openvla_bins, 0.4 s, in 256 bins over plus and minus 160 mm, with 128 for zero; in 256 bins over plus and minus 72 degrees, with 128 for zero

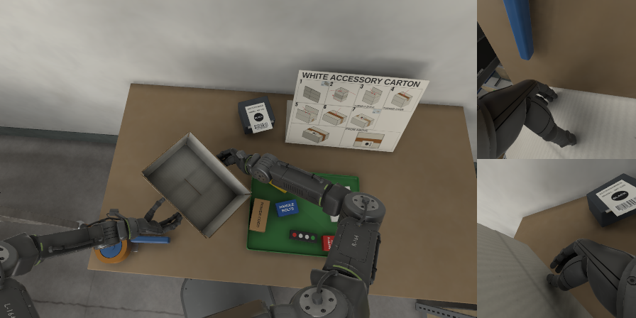R -75 12 987, -89 32 33, 3 -66 75, 10, tips 13 29 104, 18 51 105, 3 51 105, -11 52 102, -23 54 92. L -221 160 934, 71 -67 24, -42 -67 -61, 71, tips 14 3 104, 17 -81 105, 4 -82 105, -11 -81 102, -23 -81 89. Base. Camera 1066, 0 -32 -95

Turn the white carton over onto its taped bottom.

114 127 168 128 128 128 86 128 128 128 128 128 128 128 128 128 128 128 128 128 128 128 114 127 167 125 131 127 179 127 127 128 128 128 128 128 129 128 128 128 128 128 128 128 128 128 128
